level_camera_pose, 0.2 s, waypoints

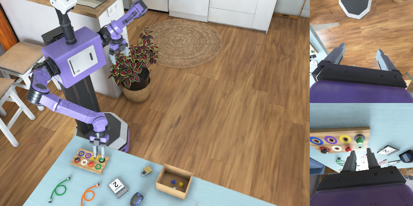R -378 1297 797, -10 87 -49, 98 1 -19, 33. L -267 1031 1321, 0 100 0, 70 0 71, 94. Base. Camera 1375, -4 74 67, 100 5 0
R406824449490587451598501481033 L433758580500600500570500571094 B500500500

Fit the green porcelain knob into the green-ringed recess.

R406827449491587451598500482033
